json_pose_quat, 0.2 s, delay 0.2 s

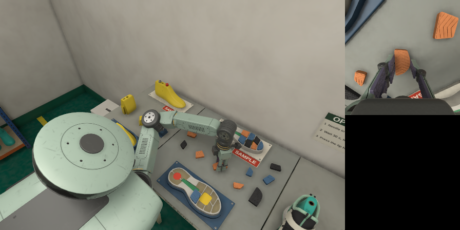R 623 -144 24, 0 0 -100, 62 79 0, 36. Base. Camera 56 -383 916, 52 50 -69, 67 -74 -3
{"arm": {"position": [0.623, -0.144, 0.024], "rotation": [0.001, -0.326, -0.945, 0.000], "gripper": 0.036}, "base": [0.000, 0.000, 0.000]}

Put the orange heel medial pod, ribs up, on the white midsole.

{"arm": {"position": [0.612, -0.138, 0.061], "rotation": [-0.028, -0.268, -0.963, 0.005], "gripper": 0.027}}
